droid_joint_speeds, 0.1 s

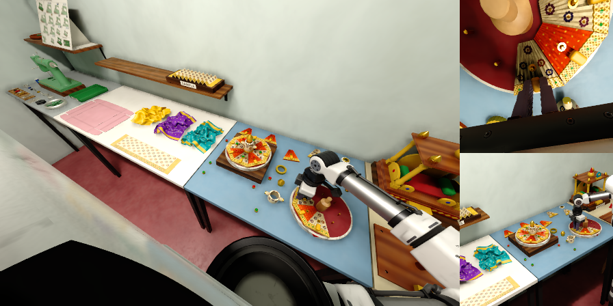R joints 71 92 -102 120 85 -78 -39, 646 -84 846, 0 1 -100, -100 3 0, 13. Torso joints 659. Base. Camera 240 37 1449, 59 31 -74, 47 -88 0

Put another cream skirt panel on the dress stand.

[-0.03, 0.01, 0.00, -0.03, 0.02, -0.03, 0.00, 1.00, 0.001, 0.000, 0.000, 0.00]
